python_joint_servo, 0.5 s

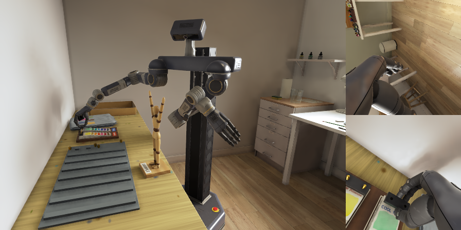R joints 99 85 -110 79 75 -32 25, 402 -622 67, 5 2 -100, 83 -55 3, 17, tips 15 31 124, 24 63 125, 6 63 125, -10 43 56, -22 42 51. L joints -69 46 81 135 -95 -93 -35, 199 341 186, -70 29 -65, -58 -76 29, 96, tips 15 12 123, 21 -106 124, 4 -106 125, -13 -107 122, -28 -104 102. Torso joints 515. Base. Camera 1054 718 533, -74 -61 -27, -64 77 1
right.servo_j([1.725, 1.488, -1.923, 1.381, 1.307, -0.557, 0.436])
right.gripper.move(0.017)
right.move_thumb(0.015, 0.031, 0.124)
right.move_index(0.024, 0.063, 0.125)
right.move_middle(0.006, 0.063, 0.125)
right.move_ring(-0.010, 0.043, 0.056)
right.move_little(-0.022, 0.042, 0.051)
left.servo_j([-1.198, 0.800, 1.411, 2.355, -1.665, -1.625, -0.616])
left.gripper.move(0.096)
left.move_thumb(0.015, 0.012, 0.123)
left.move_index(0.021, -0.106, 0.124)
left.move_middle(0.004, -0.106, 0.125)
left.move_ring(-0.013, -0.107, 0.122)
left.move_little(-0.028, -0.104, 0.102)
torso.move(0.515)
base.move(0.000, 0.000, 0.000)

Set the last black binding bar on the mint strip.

right.servo_j([1.723, 1.481, -1.925, 1.376, 1.300, -0.553, 0.436])
right.gripper.move(0.002)
right.move_thumb(0.017, 0.044, 0.120)
right.move_index(0.023, 0.055, 0.123)
right.move_middle(0.006, 0.057, 0.122)
right.move_ring(-0.010, 0.042, 0.056)
